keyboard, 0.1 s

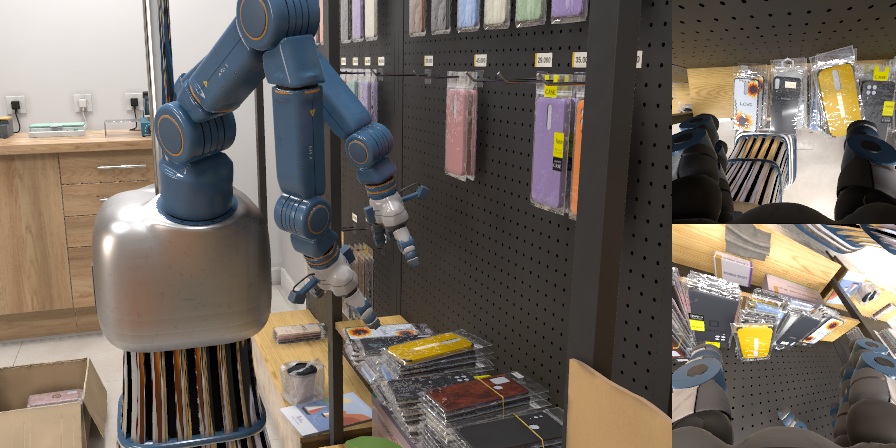R 13 421 1219, 31 83 46, -60 -20 78, 115, tips 0 -72 116, 15 70 117, -15 70 117. L 121 365 1392, 27 95 14, 30 6 -95, 115, tips 0 72 116, 15 -71 117, -15 -71 117. Camera 653, 0 22 97, 100 1 0

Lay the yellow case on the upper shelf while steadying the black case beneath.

R> a1 f11 i2 e1 l4 L> d7 f8 s17 i1 l1
